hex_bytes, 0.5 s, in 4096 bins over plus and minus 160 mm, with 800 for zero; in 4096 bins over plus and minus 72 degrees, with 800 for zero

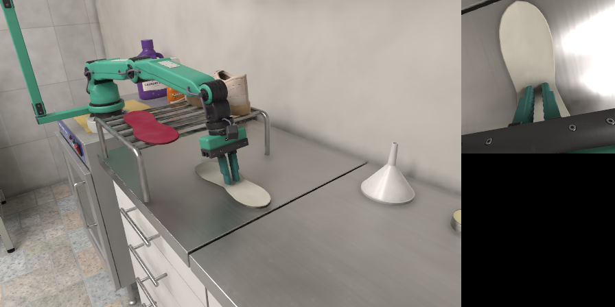R -19 407 728, 15 98 -16, -83 3 -56, 14. Camera 426, -2 42 91, 100 5 0

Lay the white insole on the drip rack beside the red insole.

80E8037747FC7FF80155F
